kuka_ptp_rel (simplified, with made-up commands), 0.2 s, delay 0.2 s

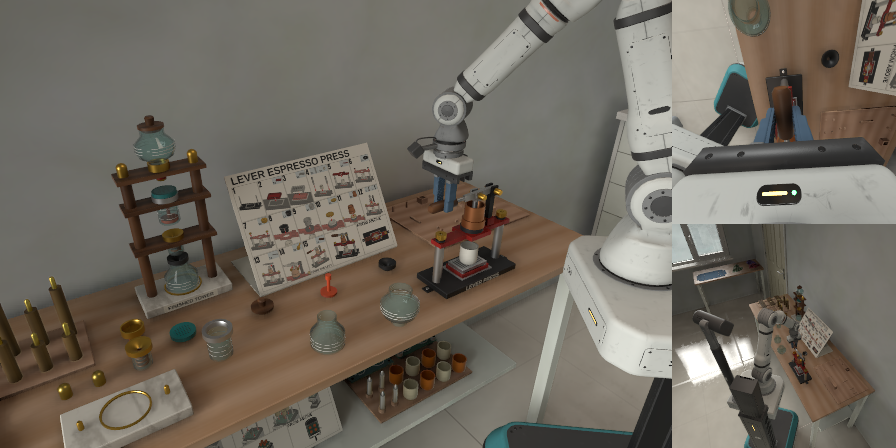R joints 19 14 126 0 40 -58, 440 -131 222, 0 0 -100, 63 -78 0, 23. Torso joints 539. Base. Camera 536 899 717, 13 -87 -47, -99 -13 -2

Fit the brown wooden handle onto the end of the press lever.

PTP_REL {A1 0.73, A2 -0.45, A3 0.53, A4 0.00, A5 -0.07, A6 -0.73}
GRIP(0.1)
